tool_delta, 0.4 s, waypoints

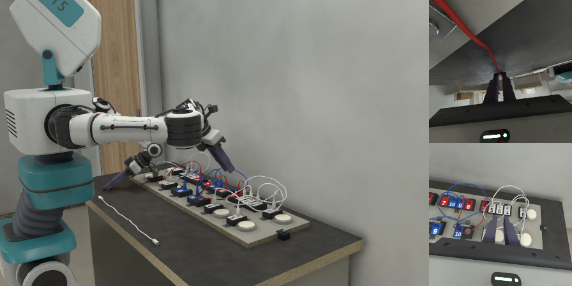R 36 374 1343, 48 82 31, 56 -2 -83, 18. L -474 535 1673, -81 58 -10, 12 0 -99, 11. Base. Camera 554, -1 21 98, 100 3 0

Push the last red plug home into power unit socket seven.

R500500500 L450510418499527494489 B500500500
